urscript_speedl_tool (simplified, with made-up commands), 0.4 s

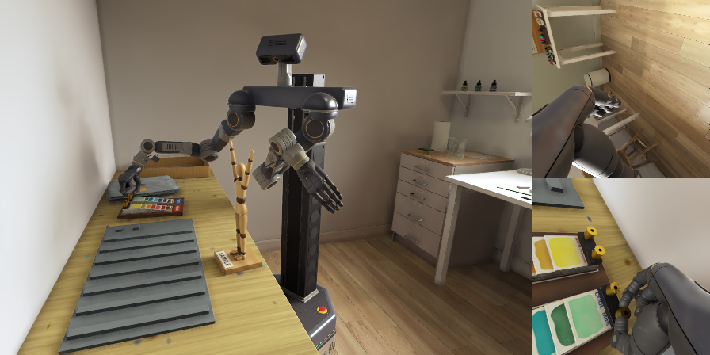R -605 483 1377, 0 100 1, -60 1 -80, 3, tips 15 34 106, 19 59 108, 7 44 63, -10 42 57, -22 42 51. L 205 348 993, 69 65 31, -15 -29 95, 96, tips 15 12 123, 21 -106 124, 4 -106 125, -13 -107 122, -28 -104 102. Base. Camera 533, 0 27 96, 100 -1 0

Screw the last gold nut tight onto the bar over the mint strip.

right: speedl(in_tool([0.001, 0.000, -0.001, -0.01, 0.01, 0.37]), a=5)
right: rq_move(255)
right: set_thumb([0.004, 0.003, -0.001])
right: set_index([0.000, 0.000, 0.000])
right: set_middle([0.000, 0.000, 0.000])
right: set_ring([0.000, 0.000, 0.000])
right: set_little([0.000, 0.000, 0.000])
left: speedl(in_tool([0.000, 0.000, 0.000, 0.00, 0.00, 0.00]), a=5)
left: rq_move(0)
left: set_thumb([0.000, 0.000, 0.000])
left: set_index([0.000, 0.000, 0.000])
left: set_middle([0.000, 0.000, 0.000])
left: set_ring([0.000, 0.000, 0.000])
left: set_little([0.000, 0.000, 0.000])
set_base([0.000, 0.000, 0.000])
